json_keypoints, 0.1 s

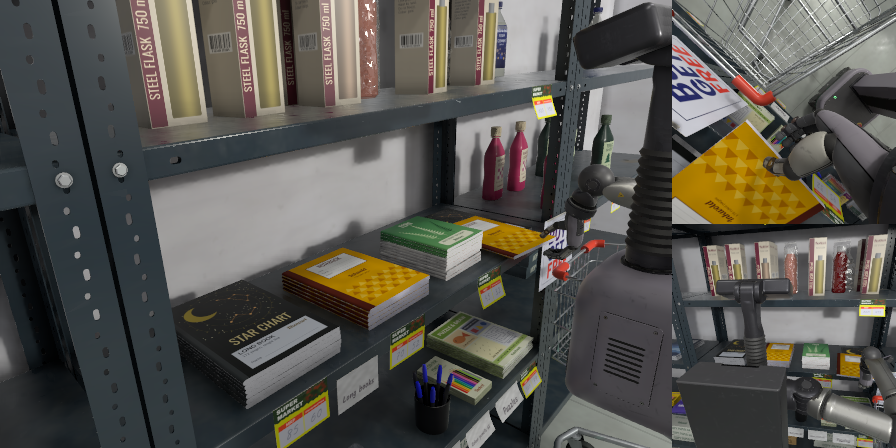R 344 -429 17, 84 -9 -53, -53 5 -85, 27, tips 13 20 104, 17 59 105, 3 59 105, -11 59 102. Base. Camera -74 684 459, 69 -65 -32, -70 -71 -5
{"arm": {"points": [242.7, -418.3, 80.4, 356.2, -430.0, 36.4, 331.4, -427.5, -3.3], "thumb": [12.7, 19.5, 104.4], "index": [17.3, 59.0, 105.4], "middle": [3.1, 59.0, 105.0], "ring": [-11.0, 59.2, 102.2]}, "base": [0.0, 0.0, 0.000]}

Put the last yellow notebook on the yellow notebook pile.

{"arm": {"points": [259.2, -416.0, 80.4, 372.7, -428.6, 36.6, 347.8, -425.8, -3.3], "thumb": [13.0, 19.6, 104.4], "index": [17.6, 58.9, 105.9], "middle": [3.1, 58.8, 105.0], "ring": [-10.2, 59.9, 102.1]}, "base": [-0.1, 0.0, 0.000]}
